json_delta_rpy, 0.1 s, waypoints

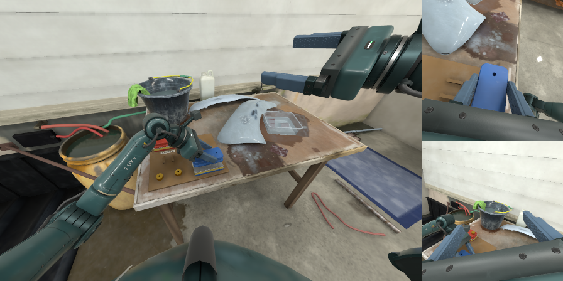R 409 -161 384, 74 66 -7, 63 -67 39, 110. L 468 -21 81, 17 -69 -70, -97 -24 0, 54. Base. Camera 114 -5 435, 77 -4 -64, -5 -100 0

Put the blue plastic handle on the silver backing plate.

{"left": {"position": {"x": -0.3, "y": 0.2, "z": -5.8}, "rotation": {"roll": -0.7, "pitch": -0.1, "yaw": -0.3}, "grip": 0.36}, "base": {"forward": -0.6, "left": 0.1, "turn_left": 0.0}}
